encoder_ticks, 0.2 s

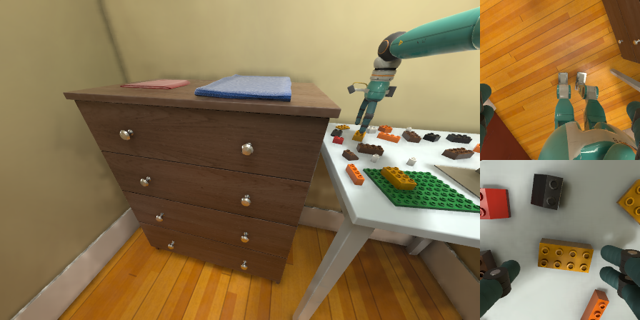R joints 6 80 9 45 -98 85 -148, 243 -783 54, -1 1 -100, 24 -97 -2, 78, tips 0 -48 145, 12 47 147, -12 47 147. L joints 108 60 -50 114 -62 111 -4, 348 132 390, 0 0 -100, 0 -100 0, 126, tips 0 75 145, 12 -74 147, -12 -74 147. Torso joints 467. Base. Head -46 32. Camera 170 -64 258, 59 -61 -53, -72 -70 0
2111,2956,2145,2565,929,3012,369,78,0,-48,145,12,47,147,-12,47,147,3281,2734,1485,3340,1348,3313,2001,126,0,75,145,12,-74,147,-12,-74,147,467,0,0,2048,1527,2414

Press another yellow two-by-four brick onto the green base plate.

2114,2954,2140,2564,928,3005,370,79,0,-49,145,12,48,147,-12,48,147,3280,2735,1485,3339,1348,3313,2001,126,0,75,145,12,-74,147,-12,-74,147,467,0,0,2048,1528,2414
